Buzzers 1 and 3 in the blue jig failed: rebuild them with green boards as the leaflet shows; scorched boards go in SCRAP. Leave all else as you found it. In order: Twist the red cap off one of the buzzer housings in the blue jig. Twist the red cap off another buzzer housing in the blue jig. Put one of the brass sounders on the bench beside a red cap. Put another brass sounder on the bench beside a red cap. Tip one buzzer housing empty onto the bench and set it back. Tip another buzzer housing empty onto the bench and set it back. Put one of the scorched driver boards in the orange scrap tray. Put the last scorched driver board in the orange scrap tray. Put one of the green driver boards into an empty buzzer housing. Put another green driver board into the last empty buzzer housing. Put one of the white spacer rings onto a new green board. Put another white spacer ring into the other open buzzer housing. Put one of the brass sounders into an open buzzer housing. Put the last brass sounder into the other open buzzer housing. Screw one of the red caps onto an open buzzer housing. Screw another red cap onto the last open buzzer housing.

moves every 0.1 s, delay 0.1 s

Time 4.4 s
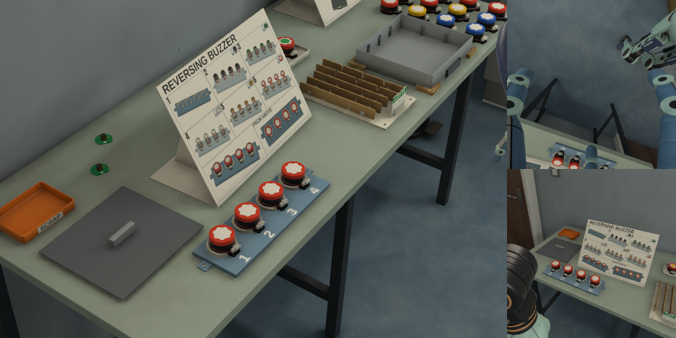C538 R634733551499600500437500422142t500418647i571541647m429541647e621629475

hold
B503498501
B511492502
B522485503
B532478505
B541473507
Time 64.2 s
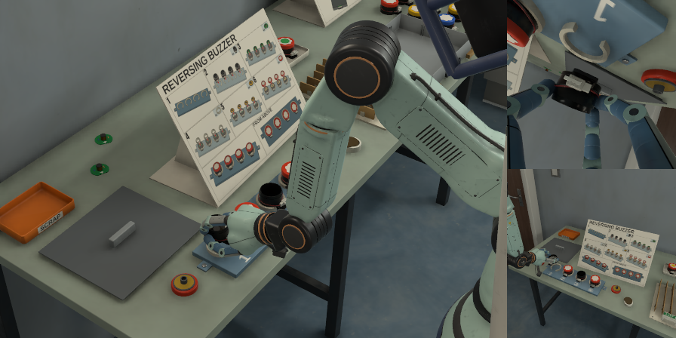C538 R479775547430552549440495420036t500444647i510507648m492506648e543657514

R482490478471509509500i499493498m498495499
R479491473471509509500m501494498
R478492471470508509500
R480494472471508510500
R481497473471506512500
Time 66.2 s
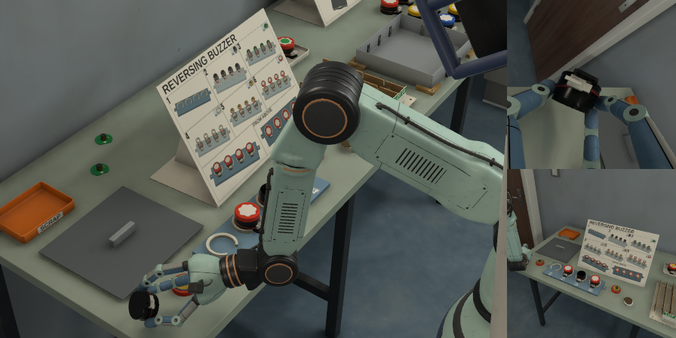C538 R453783511405530497487469594037t500444647i510507648m491505647e529678514

R502512500485503520500
R502504500495501519500
R501499500499500512500
hold
hold
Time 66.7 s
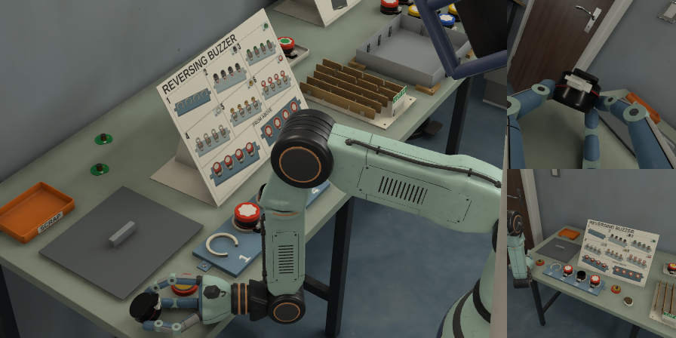C538 R454787511400499497497494600037t500444647i510507648m491505647e522700517

Rm501496499
Rm502497499
R500500500
R499499500500500498500
R496495503501500486500m502497499
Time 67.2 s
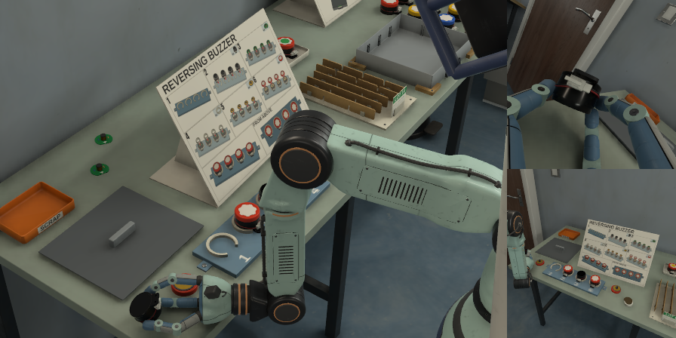C538 R454787511400499497497493600037t500444647i510507648m491506648e522700517

R494490506502500474500
R496488504502500470500
R498490501501500471500
R499494500500501477500
R500499500500501483500
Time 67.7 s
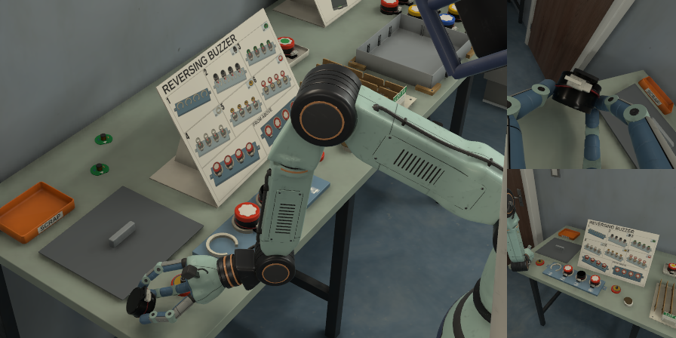C538 R452784513408539497494493600037t500444647i510507648m492506648e530675514

R500516501500500491500
R499529501
R499521500500500499500
R500501500
R501486500
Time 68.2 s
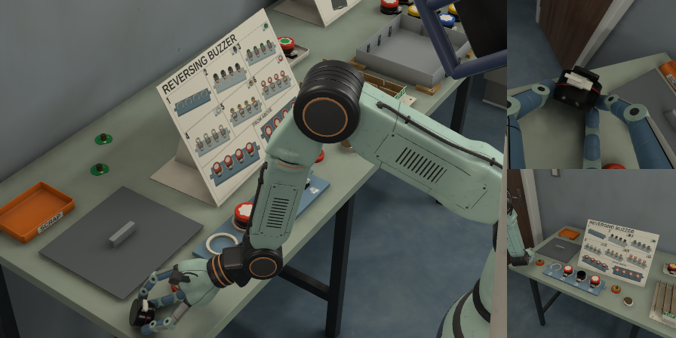C538 R451792513415553497493494600036t500444647i511507648m493506647e530675513

R501478500500500501500
R500486500500500508500
R500497499499500515500
R501506500499500520500
R501508500500500522500
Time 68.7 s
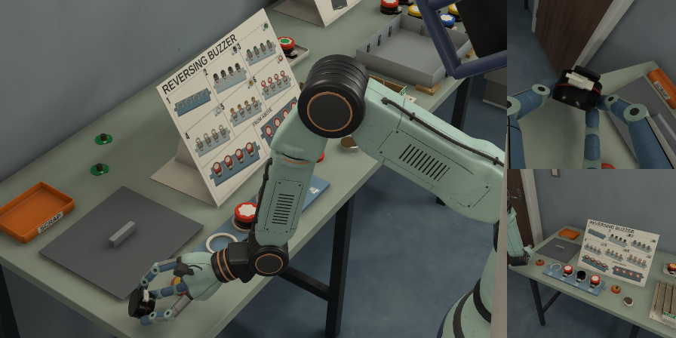C538 R452785513410543497494494600036t500444647i511507648m492506647e531674514

R501508500500500523500
R501505500499500523500
R501501500499500521500
R501498500500500518500
R501494500500500515500
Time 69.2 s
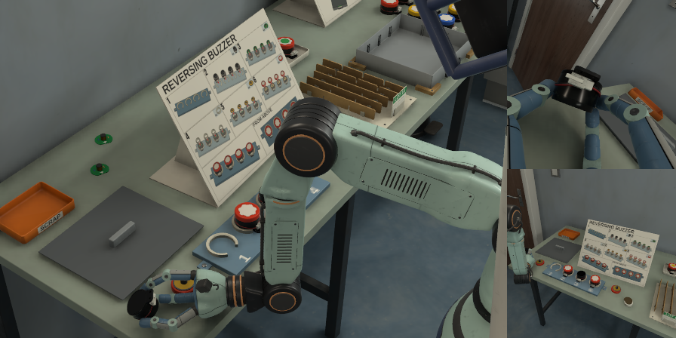C538 R452787513400503497497493600036t500444647i511507648m492506647e523699517

R501491500500500512500
R501493500500500507500
hold
R500500500500500501500
hold
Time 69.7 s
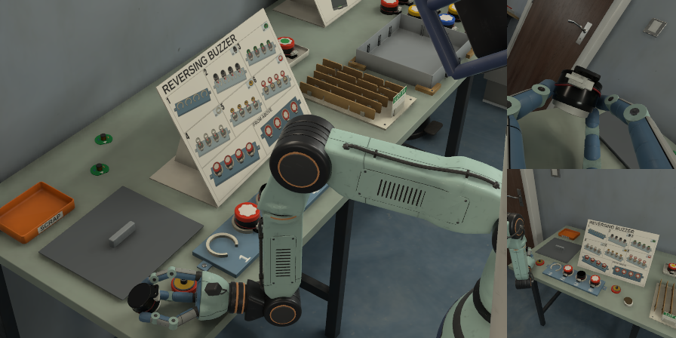C538 R452783513401488497498493600036t500444647i511507648m492506647e522703517

hold
hold
hold
R499494499511500495500
R499487498523500490500
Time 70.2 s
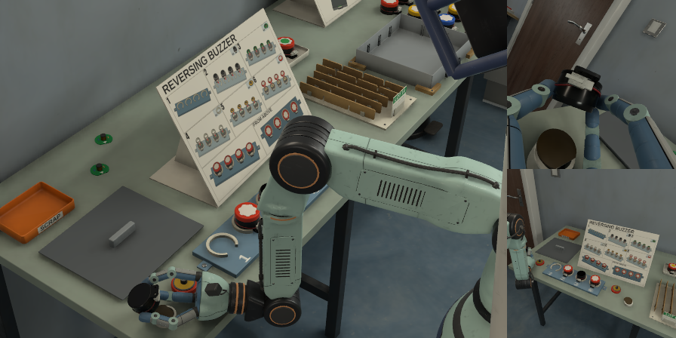C538 R452783513401488497498493600036t500444647i511507648m492506647e522704517

R499484497528500487500
R499485496528500487500
R499487496528498490500
R499490496529496493500
R499491496530496495500
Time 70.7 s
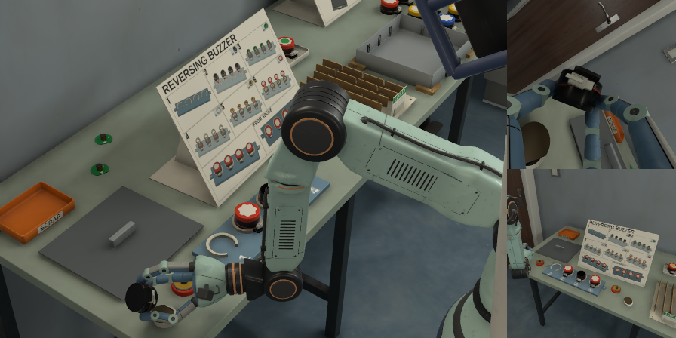C538 R452776511401511496490443582036t500444647i511507648m492506647e527682515

R499490496530495496500
R499489496529495496500
R500487496529495496500
R502489498529495496500
R503491502530495495500
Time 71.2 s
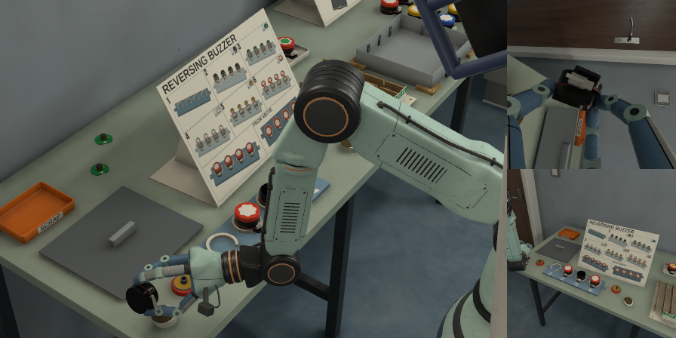C538 R451772509402520496480412543036t500444647i511507648m492506647e531673513

R506494506530496493500
R509495510528497490500
R512497515528498489500
R515498520528499489500
R517499522528499488500
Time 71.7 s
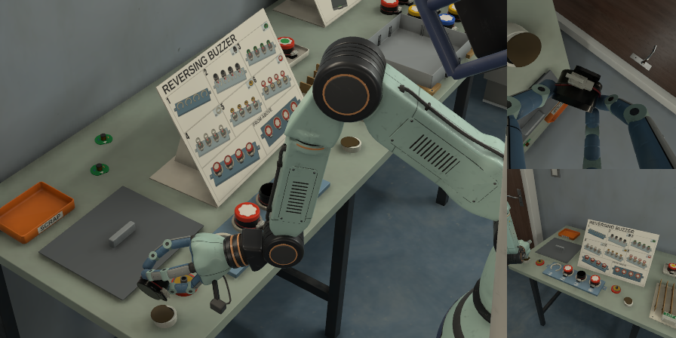C538 R456769514406535503465407489036t500444647i511507648m492506647e537662511

R517499522528499488500
R517500522528499489500
R518501524527499488500
R520503529524498483500
R522504533520497478500
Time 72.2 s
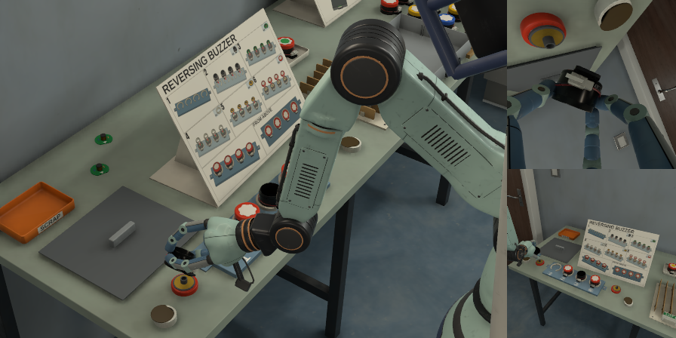C538 R465769527415547523449434445036t500444647i511507648m492506647e543655511

R524505537518496476500
R524507537518496476500
R520508531517497477500
R516511525514497480500
R510517517508498488500
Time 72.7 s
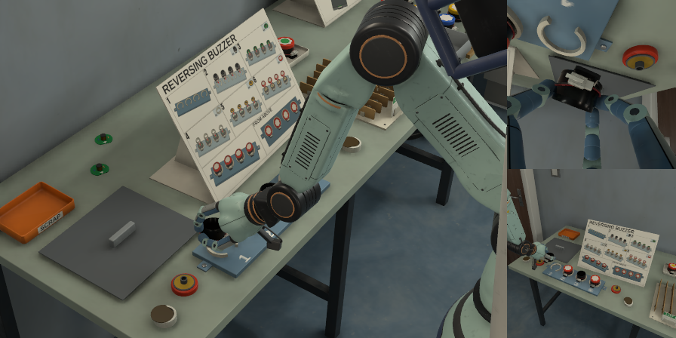C538 R478773546437568538436483425036t500444647i511507648m492506647e550649515

R507523511
R504523506501501499500
R501517502
R500509500
hold
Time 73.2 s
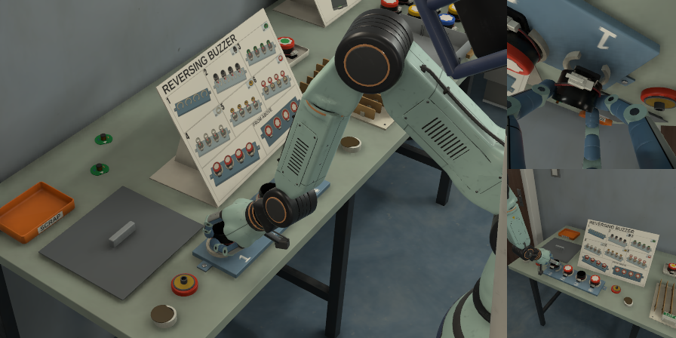C538 R482783551444572542436496423036t500444647i511507648m492506647e545656518

hold
hold
R498501501498499500500
R496501502496498499500
R497503502
R499504501
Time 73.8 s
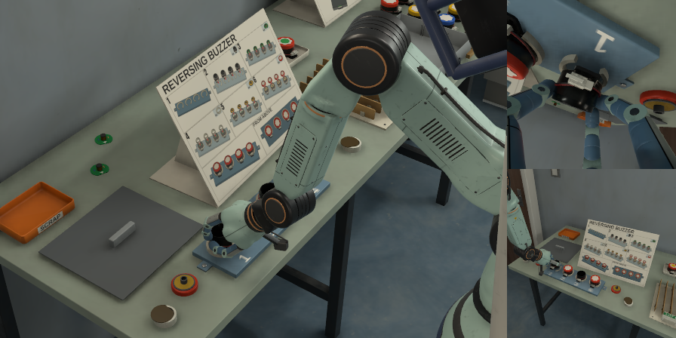C538 R481784551444573539437494422036t500444647i511507648m492506647e545656519

R498503502
R497502503
R496501503500500501500
R497501502501500502500
R499502501503500504500
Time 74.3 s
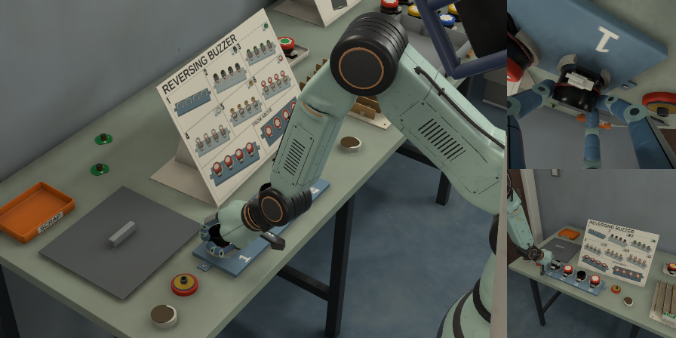C538 R479786552444573539438493422036t500444647i511507648m492506647e544658520

R501503499504500507500
R502505498505500508500
R502505497505500507500
R502504498505500507500
R502504498505499506500
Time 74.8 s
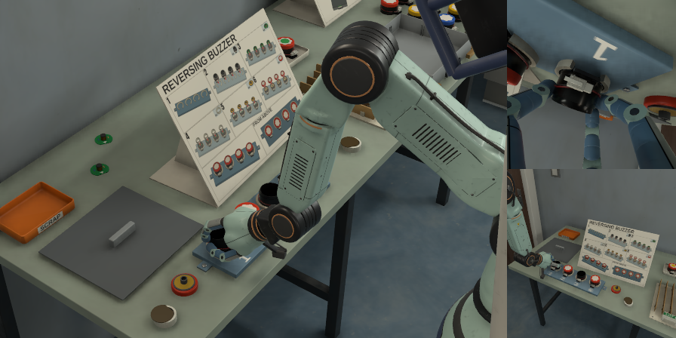C538 R480787552437564544438492422036t500444647i511507648m492506648e541662520

R501503498503499504500
R500502499
hold
R499501500
hold
R499501500
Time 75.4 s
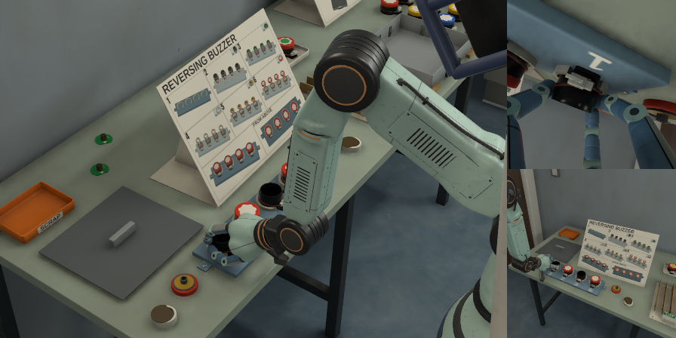C538 R481788552433557546439492421036t500444647i511507648m492505647e538665521

Rt500493500i503501500m497501500
Rt500491499
Rt500491499
Rt500494499m497502500
Rt500498500m499501500
Rt500501501i502501500
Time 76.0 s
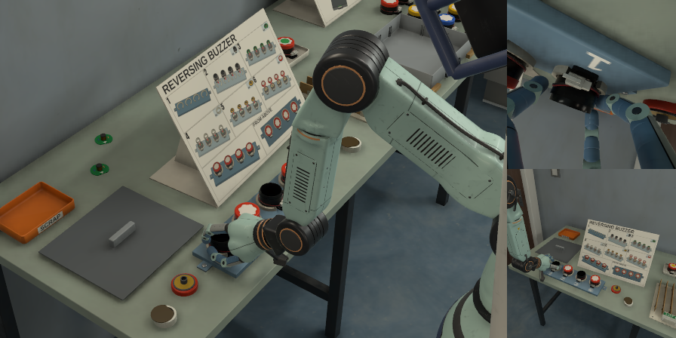C538 R481788552432557546439492421047t500434646i512507648m489507647e538666521

Rt500502501
hold
hold
Ri502500500
Ri502501500
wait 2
R501486499t500501500i502500500
R501474499498501499500
R502476499489503496500t500502500i501501500m499500500
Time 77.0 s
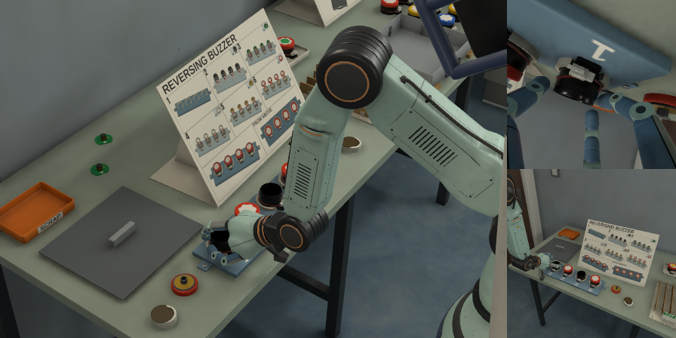C538 R481782551433558546439491421047t500436647i516509647m489507647e542660519

R502484499479505492500
R502488500475506489500m498501500
R503491500476507488500
R503494501483506490500
R502496501490503492500
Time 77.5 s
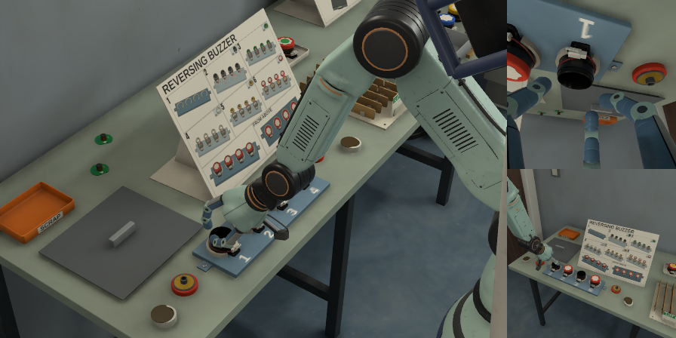C538 R482777550448581527428475435048t500438647i516510647m487508647e553649519

R501498500493502494500t500501500
R499498499494502495500
R499498498494502495500
R501498501495503495500
R502498503495503494500m500500499
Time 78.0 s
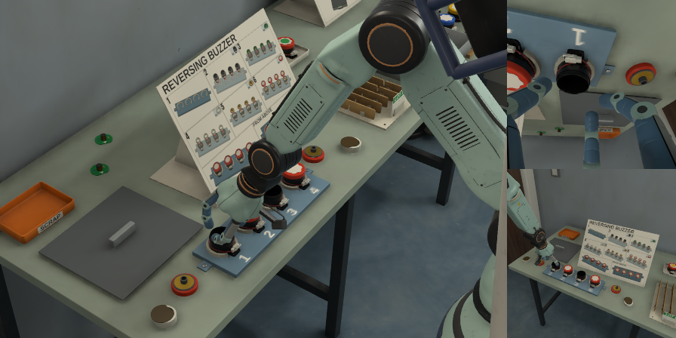C538 R483776550457589517423475441048t500438647i516510647m487508647e555648520

R501497500493504490500
R501495499489507483500
R501493498487509477500
R502493499489510474500
R501494499493508479500
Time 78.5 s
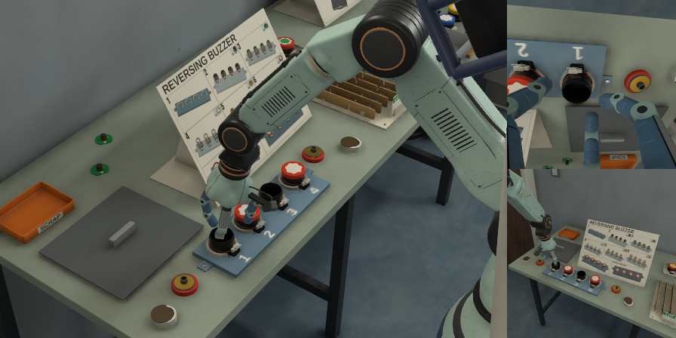C538 R484774549486599504412490454048t500439647i516510647m487508646e552650521

R500497499497504490500
hold
R501501500
hold
hold
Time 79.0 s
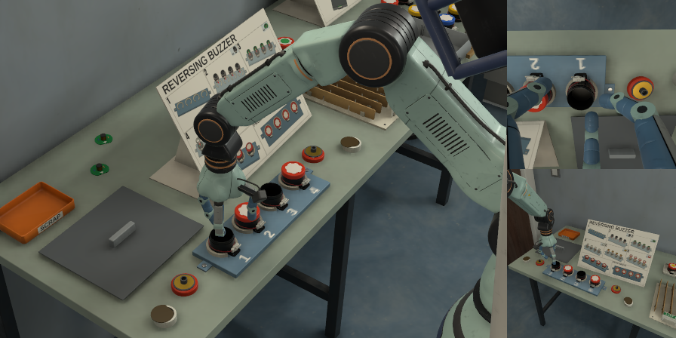C538 R485773549500600500409500460048t500439647i516510647m487508646e548655522

hold
R500501500
R499501500
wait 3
Rt500499500i503501501m497501502
Rt500494501i516509505m483509506
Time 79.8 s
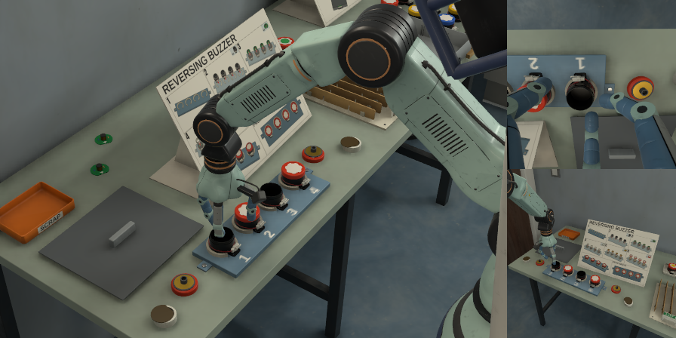C538 R485773549500600500409500459048t500439647i516510647m487508646e548655522

Rt500490501i536520504m463521505
Rt500485500i547526499m451528499
Rt500487499i540522494m458524494
Rt500491499
Rt500495499
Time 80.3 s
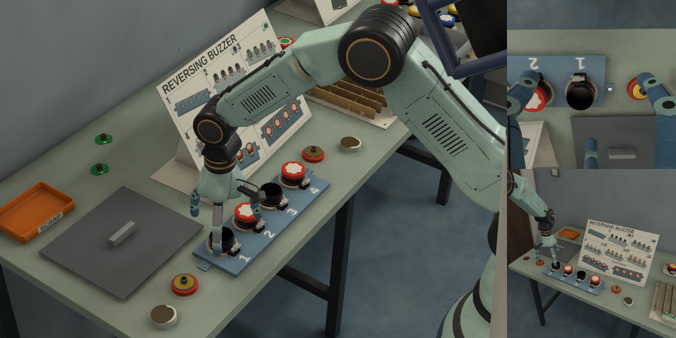C538 R485773549500600500409500459136t500421647i565537649m436537649e548655522

hold
hold
hold
R497493495t500505500i495498500m505498500
R492487488500502500500t500513500i489494500m511494500
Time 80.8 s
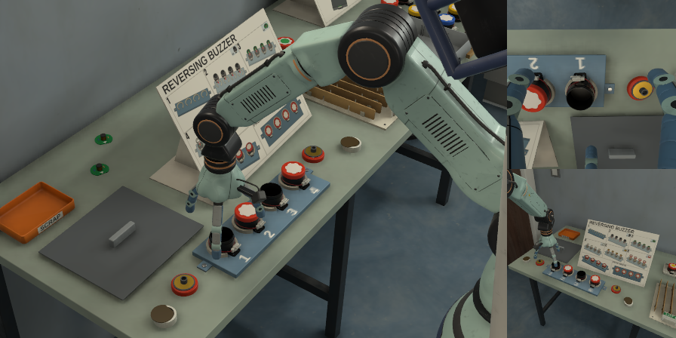C538 R485773548500600500409500459142t500418646i571540646m429540646e548655522

R485493476500506500500t500513500i489494500m511494500
R478503466500510500500t500510500i490494500m510494500
R474508462500513500500t500506500i490494500m510494500
R474509462500515500500t500505500i490494500m510494500
R475509461500516501500t500505500i490494500m510494500
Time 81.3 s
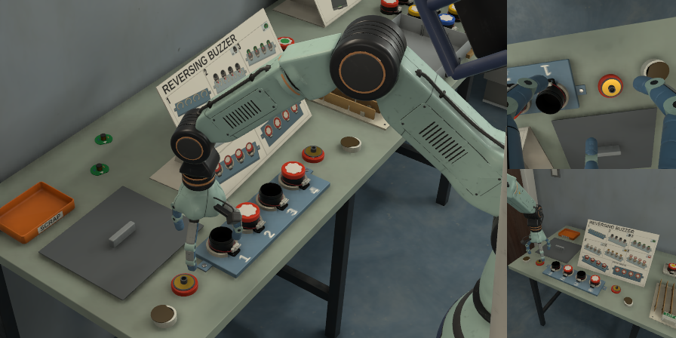C538 R473772530501600500402501478108t500435647i552530647m448530647e542658514

R476508462500515501500t500506500i490494500m510494500
R477508465499514501500t500508500i490494500m510494500
R480508469499512501500t500509500i490494500m510494500
R483509474500509501500t500509500i490495500m509495500
R487510480500506500500t500509500i496498500m504498500
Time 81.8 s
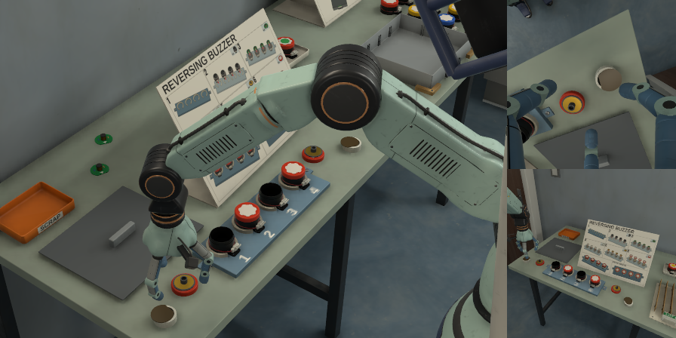C538 R463777513500600500400500501080t500446647i539522647m461522647e535664507

R492512489499504500500t500508500i496498500m504498500
R497512496499503501500t500507500i499499500m501500500
R499508499t500508499i487493497m512493497
R500503500t500504500i499499500m501499500
Rt500505499i495497499m505497499
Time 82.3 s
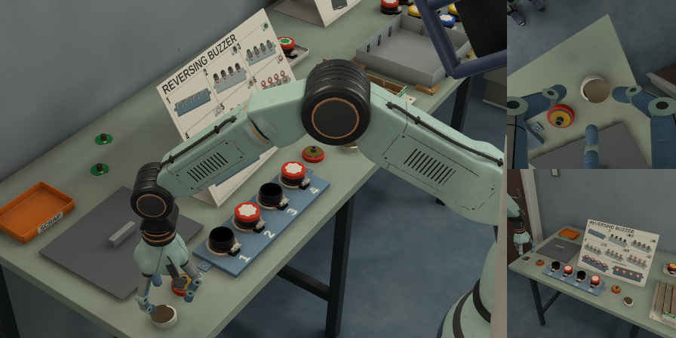C538 R460782509500600499400500507057t500459646i529517646m471517645e531669505

Rt500502500i505503501m496502501
hold
hold
R500499500
Rm499501500
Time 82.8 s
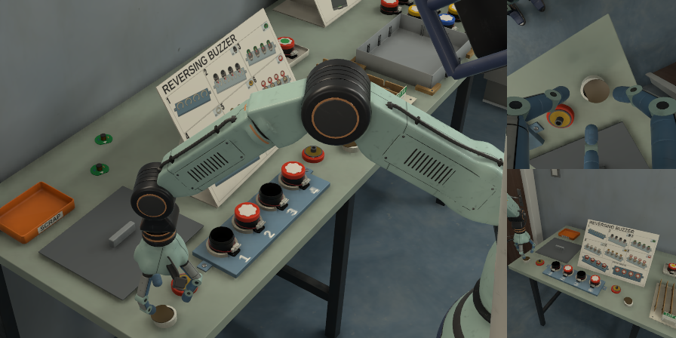C538 R460782509500600499400500507061t500461646i533519647m467519646e532669505

hold
hold
R498508499501505500500
R496516497501509500500
R495518497500508500500
R497516499500504500500
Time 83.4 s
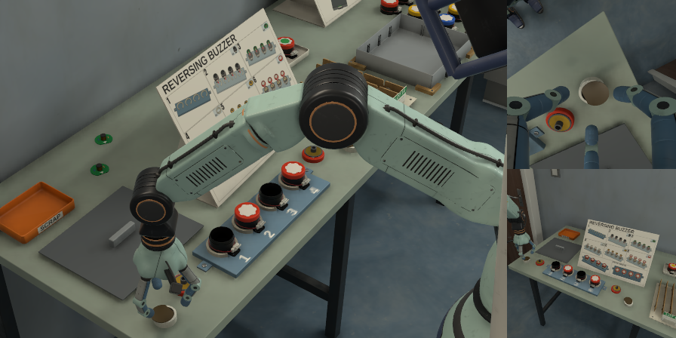C538 R459785509500600500401500514062t500461646i534519647m467520646e530671504

R499513500500502500500
R500509500
R500505500
R500502500
hold
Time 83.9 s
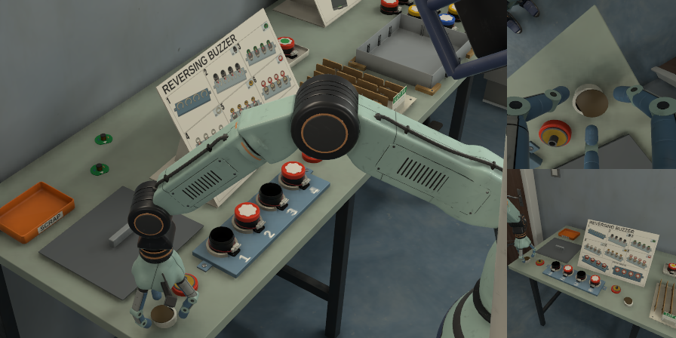C538 R458791508500600500402500518062t500461646i534519647m467520646e528676504

hold
Rt500511500i490494500m510494500
R499501500
Rt500511500i490494500m510494500
Rt500508500i493496500m507496500
Rt500503499i495497498m504497498
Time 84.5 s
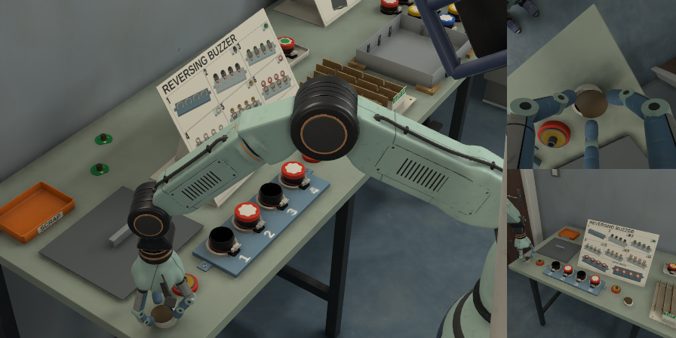C538 R458791508500600500402500518041t500472646i525514647m476514646e528676504

Rt500503500i496498500m503498500
Ri497498499m502498499
Rt500505499i494497498m506497498
hold
Rt500504498i495497498m506497498
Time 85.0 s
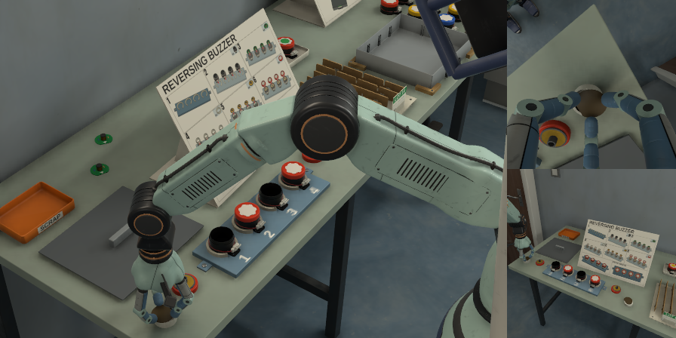C538 R458791508500600500402500518031t500476646i519511646m479511646e528676504

Rt500504498i494497497m507496497
Rt500505498i493496497m508496497
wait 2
R500488500
R500473501
R501462507
R503460515
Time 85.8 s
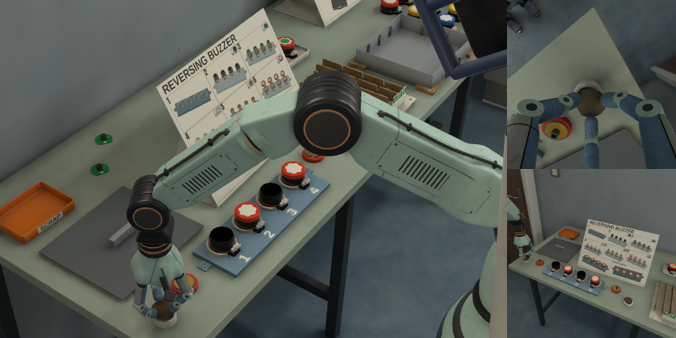C538 R458785508500600500402500518029t500477646i519511646m480511646e529672504

R505465527
R506474537
R506485543
R507492546
R507496544
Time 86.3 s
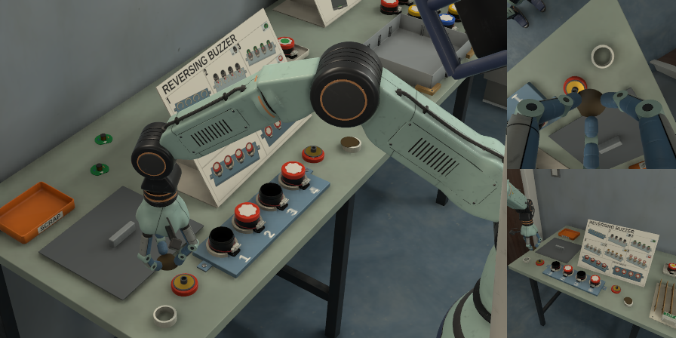C538 R460769524500600500402500518029t500477646i519511646m480511646e536665511

R506497540
R505498535
R505499529
R503499521
R502499516
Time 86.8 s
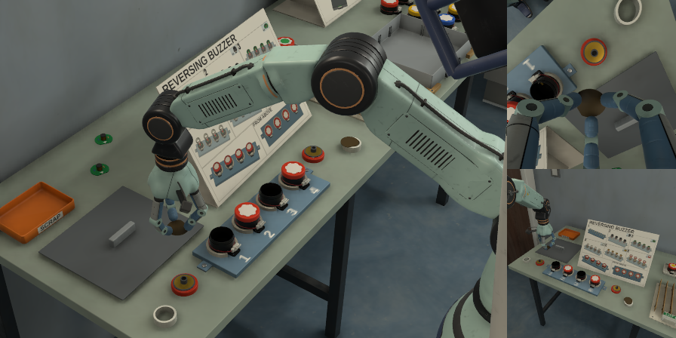C538 R463768545500600500402500518029t500477646i519511646m480511646e538666520

R501499509
R501500503
hold
hold
hold
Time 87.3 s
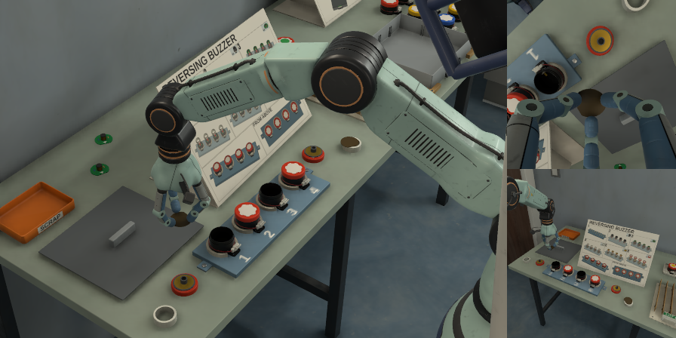C538 R464768549500600500402500518029t500477646i519511646m480511646e538667522

B506502500
B516507500
B527512500
B537516501
B546519501
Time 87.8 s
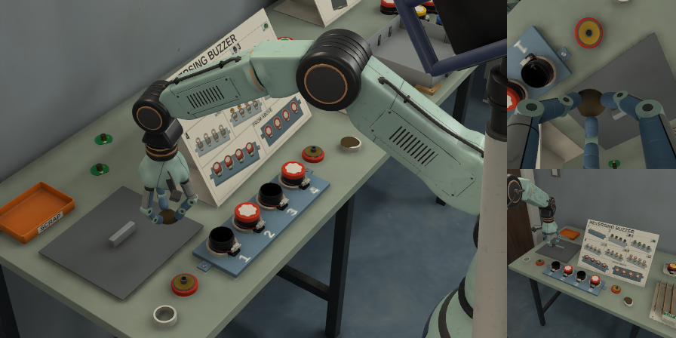C538 R455767551500600500402500518029t500477646i519511646m480511646e532667524

B552522501
B556524500
R499500500 B559525501
B559525501
B557524501
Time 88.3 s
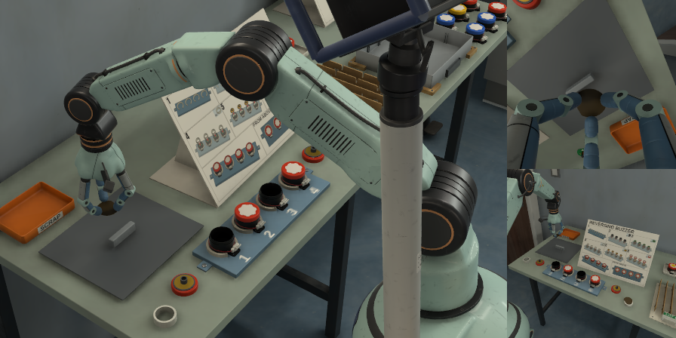C538 R423768558500600500402500518029t500477646i519511646m480511646e501667530

B552522500
B546519500
B539516501
B530513501
B519508500
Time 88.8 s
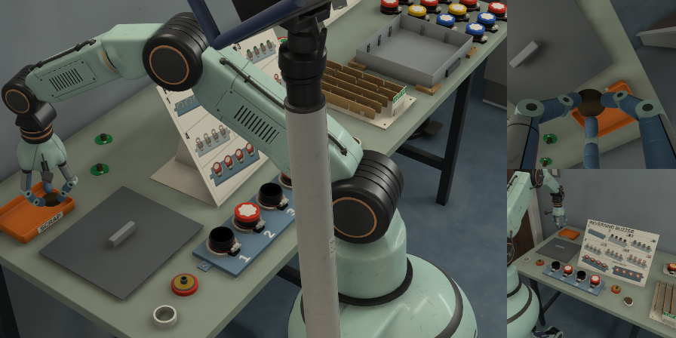C538 R395768564500600500402500517029t500477646i519511646m480511646e472667537

hold
hold
hold
hold
hold
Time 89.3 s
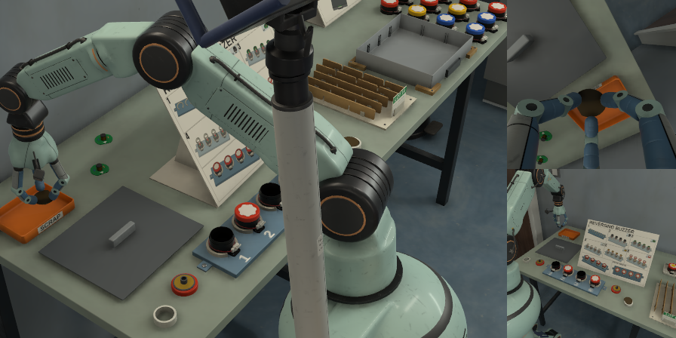C538 R393767564500600500402500517029t500477646i519511646m480511646e467667538

hold
hold
R497498512
R493498526
R491499538
